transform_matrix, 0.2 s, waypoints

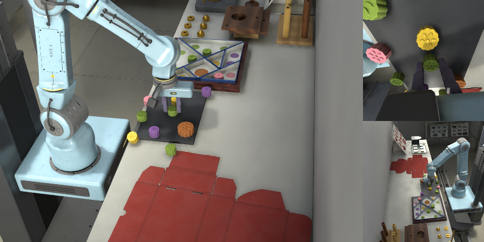R 374 43 31, 0 0 -100, 100 4 0, 28. Camera 694 -1077 942, -19 75 -64, 98 20 -6
matrix: -0.041 0.999 -0.002 0.374 0.999 0.041 0.000 0.043 0.000 -0.002 -1.000 0.031; gripper: 0.028

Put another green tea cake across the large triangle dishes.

matrix: -0.041 0.999 -0.002 0.374 0.999 0.041 0.000 0.043 0.000 -0.002 -1.000 0.037
